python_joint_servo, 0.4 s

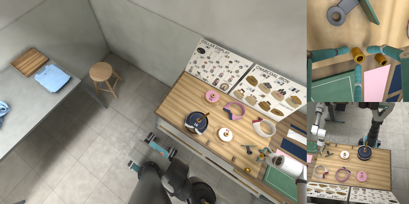R joints 97 90 -110 90 -105 57 -140, 492 -625 32, 31 -21 -93, 77 -52 37, 42, tips 0 -28 199, 24 14 199, -23 14 199. Torso joints 338. Base. Camera 60 20 1037, 29 22 -93, 58 -82 -1
arm.servo_j([1.690, 1.577, -1.914, 1.569, -1.828, 0.993, -2.447])
arm.gripper.move(0.042)
arm.move_thumb(0.000, -0.028, 0.199)
arm.move_index(0.024, 0.014, 0.199)
arm.move_middle(-0.023, 0.014, 0.199)
torso.move(0.338)
base.move(0.000, 0.000, 0.000)

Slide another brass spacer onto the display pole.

arm.servo_j([1.690, 1.578, -1.914, 1.570, -1.828, 0.992, -2.447])
arm.gripper.move(0.033)
arm.move_thumb(0.000, -0.023, 0.199)
arm.move_index(0.020, 0.012, 0.199)
arm.move_middle(-0.020, 0.012, 0.199)
